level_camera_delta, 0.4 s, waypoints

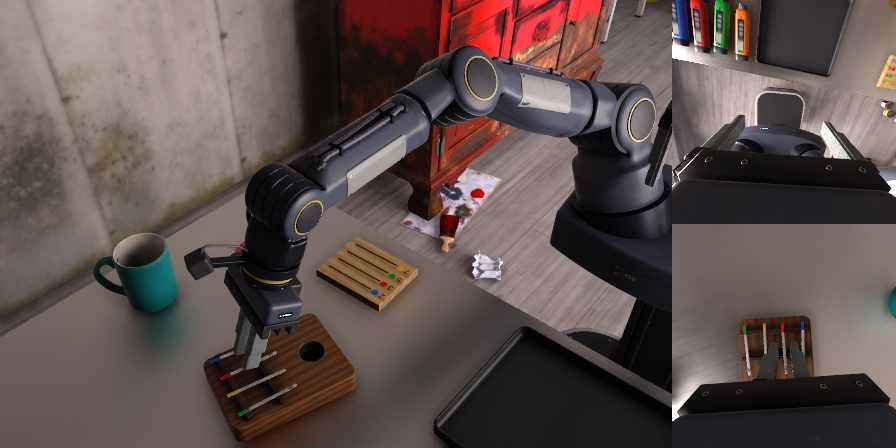R -138 624 504, -29 94 -18, -51 0 86, 17. L 387 411 532, 0 100 0, -79 0 61, 110. Camera 689, -3 64 77, 100 4 0

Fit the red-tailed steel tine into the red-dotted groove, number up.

R498513499 L500500500500500500500
